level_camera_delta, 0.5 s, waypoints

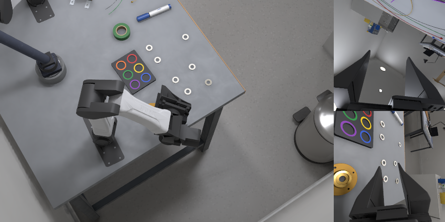R -3 1475 575, 10 46 88, 34 -85 40, 35. L -284 1465 1104, 96 22 16, -23 30 93, 75. Camera 1574, 1 95 33, 100 -1 0

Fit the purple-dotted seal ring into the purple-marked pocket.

R498514551470450471500
